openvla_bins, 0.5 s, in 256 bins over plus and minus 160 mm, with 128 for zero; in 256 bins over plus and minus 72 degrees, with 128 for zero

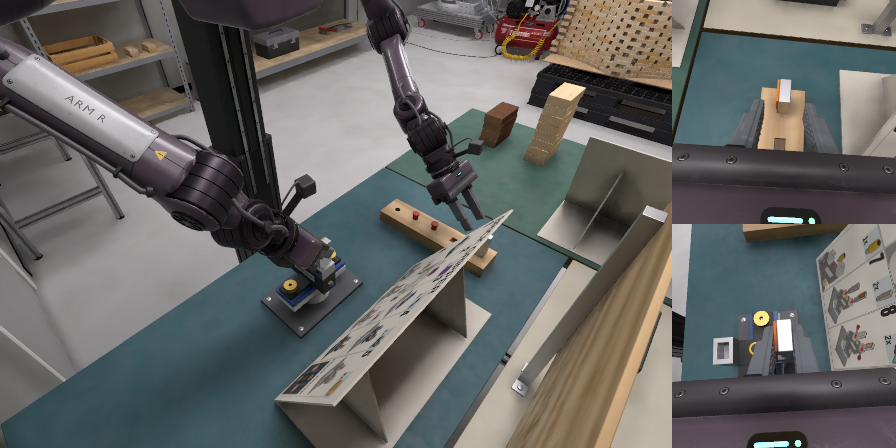R -26 44 659, 47 21 85, 71 47 -51, 16. L 301 -10 792, 52 85 12, -69 50 -52, 40. Base. Camera 1455, -2 -73 -68

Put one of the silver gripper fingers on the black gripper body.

128 129 129 128 128 128 80 132 134 129 128 128 128 92 128 128 128
